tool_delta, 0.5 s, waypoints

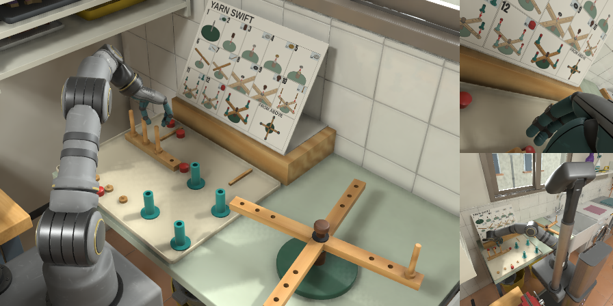R -196 864 1267, 0 100 0, 100 0 1, 26, tips 13 20 104, 18 58 106, 4 58 106. Base. Camera 991, 0 61 79, 100 0 0

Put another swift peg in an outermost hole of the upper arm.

R500500541499499500486t500507501i500490500m500491500 B500500500
